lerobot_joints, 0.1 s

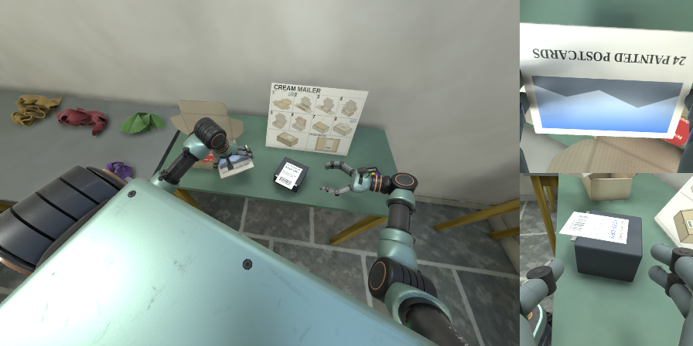R joints 28 2 60 72 -95 -12, 543 -32 124, -9 93 -35, 98 14 12, 79, tips 0 -48 146, 12 48 146, -12 48 147. L joints -5 33 124 30 -96 -27, 440 335 121, 31 -1 -95, -67 71 -22, 126, tips 0 80 142, 12 -78 144, -12 -78 144. Torso joints 766. Base. Head 28 58. Camera 114 41 713, 47 24 -85, 47 -88 0
{"right_j1.pos": 28.2, "right_j2.pos": 2.1, "right_j3.pos": 59.6, "right_j4.pos": 71.5, "right_j5.pos": -95.3, "right_j6.pos": -11.8, "right_grip.pos": 63, "right_thumb_x.pos": 0.0, "right_thumb_y.pos": -48.4, "right_thumb_z.pos": 145.8, "right_index_x.pos": 11.5, "right_index_y.pos": 47.9, "right_index_z.pos": 146.4, "right_middle_x.pos": -11.5, "right_middle_y.pos": 48.0, "right_middle_z.pos": 146.8, "left_j1.pos": -4.9, "left_j2.pos": 32.9, "left_j3.pos": 123.8, "left_j4.pos": 30.3, "left_j5.pos": -95.9, "left_j6.pos": -27.4, "left_grip.pos": 100, "left_thumb_x.pos": 0.0, "left_thumb_y.pos": 80.1, "left_thumb_z.pos": 142.3, "left_index_x.pos": 11.5, "left_index_y.pos": -78.2, "left_index_z.pos": 143.7, "left_middle_x.pos": -11.5, "left_middle_y.pos": -78.0, "left_middle_z.pos": 144.0, "t1.pos": 766.3, "forward.pos": 0.0, "left.pos": 0.0, "turn_left.pos": 0.0, "pan.pos": 27.9, "tilt.pos": 58.1}

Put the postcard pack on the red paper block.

{"right_j1.pos": 28.3, "right_j2.pos": 2.5, "right_j3.pos": 59.2, "right_j4.pos": 72.1, "right_j5.pos": -95.4, "right_j6.pos": -12.2, "right_grip.pos": 63, "right_thumb_x.pos": 0.0, "right_thumb_y.pos": -48.4, "right_thumb_z.pos": 145.8, "right_index_x.pos": 11.5, "right_index_y.pos": 47.9, "right_index_z.pos": 146.4, "right_middle_x.pos": -11.5, "right_middle_y.pos": 47.9, "right_middle_z.pos": 146.8, "left_j1.pos": -4.5, "left_j2.pos": 31.5, "left_j3.pos": 124.1, "left_j4.pos": 28.9, "left_j5.pos": -97.2, "left_j6.pos": -28.0, "left_grip.pos": 100, "left_thumb_x.pos": 0.0, "left_thumb_y.pos": 67.0, "left_thumb_z.pos": 147.6, "left_index_x.pos": 11.5, "left_index_y.pos": -70.2, "left_index_z.pos": 146.7, "left_middle_x.pos": -11.5, "left_middle_y.pos": -63.1, "left_middle_z.pos": 149.0, "t1.pos": 766.3, "forward.pos": -0.4, "left.pos": 5.0, "turn_left.pos": 0.4, "pan.pos": 27.9, "tilt.pos": 58.1}
